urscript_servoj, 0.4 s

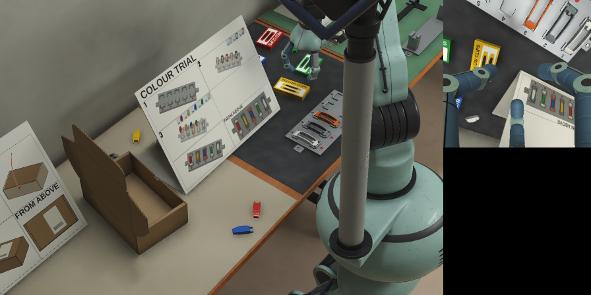R joints 35 17 122 7 36 -131, 319 -232 953, 0 0 -100, 0 100 0, 53, tips 0 -34 147, 30 17 147, -30 17 147. Torso joints 289. Base. Camera -415 1060 2131, 44 -55 -71, -78 -62 0
servoj([0.6165, 0.3012, 2.1254, 0.1246, 0.6197, -2.2837])
rq_move(160)
set_thumb([0.000, -0.034, 0.147])
set_index([0.030, 0.017, 0.147])
set_middle([-0.030, 0.017, 0.147])
set_torso([0.289])
set_base([0.000, 0.000, 0.0000])

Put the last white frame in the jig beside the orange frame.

servoj([0.6027, 0.3478, 2.0283, 0.1146, 0.6691, -2.2323])
